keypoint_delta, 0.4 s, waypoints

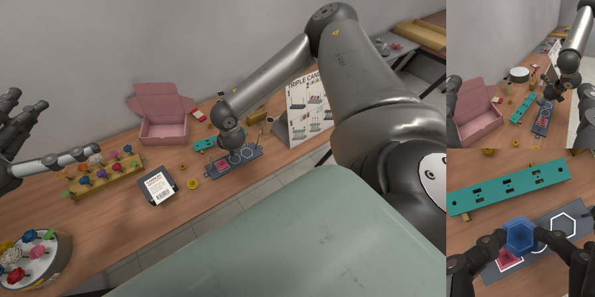R 22 609 437, -2 84 53, 99 -5 13, 27, tips 0 -24 145, 23 82 144, 0 21 146, -23 82 144. L -280 243 204, 58 8 81, 81 9 -58, 126, tips 0 76 145, 23 -101 130, 0 -74 147, -23 -101 130. Base. Head -30 56. Camera 1534, 0 83 55, 100 0 0

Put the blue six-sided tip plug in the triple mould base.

R597518494510499500481501498t500513496i500500500m500480493r500500500 L501500500501500500500500500t500500500i500498498r500498498 B500500500
